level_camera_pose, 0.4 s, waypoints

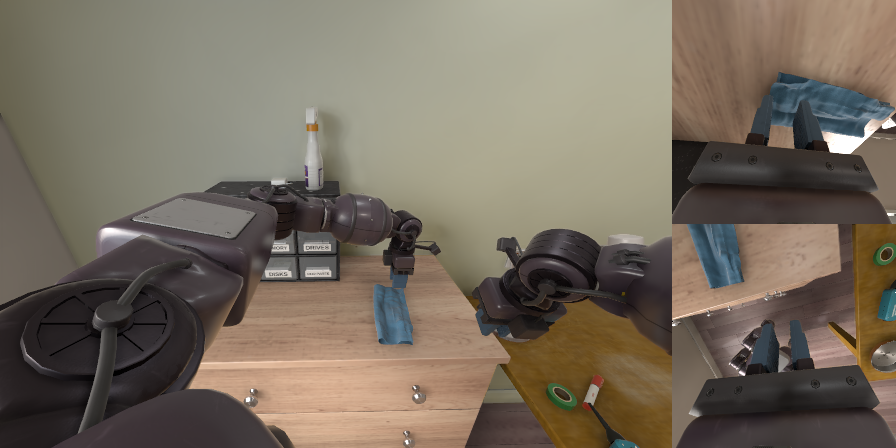R 271 326 315, 0 93 37, 100 2 -6, 18. L 182 437 584, 0 100 0, -3 0 -100, 28. Camera 498, 0 40 91, 100 0 0
R568581329500593537600502494018 L545609396500600500497500400028

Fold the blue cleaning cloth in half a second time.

L546609397500600500489500401028
